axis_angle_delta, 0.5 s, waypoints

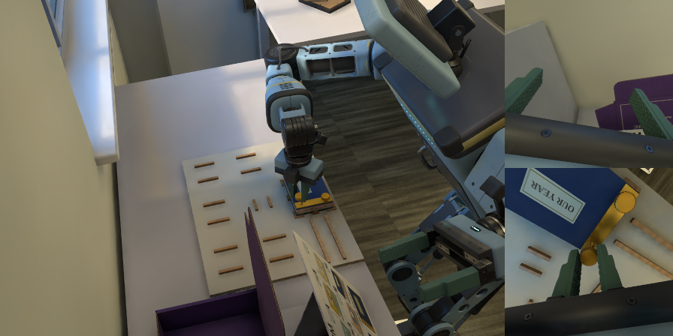R 416 -99 857, 0 -1 -100, -71 71 -1, 21. L 430 465 1247, 99 7 -8, 3 -90 -44, 110. Base. Camera 693 872 1855, -12 -74 -66, -97 23 -8

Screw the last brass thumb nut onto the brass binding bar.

right position: 0.3 2.2 0.0; rotation: -0.01 0.00 1.00 19.6; gripper: 0.0
left position: 0.0 0.0 0.0; rotation: -0.37 0.87 -0.32 0.1
base: 0.0 0.0 0.0
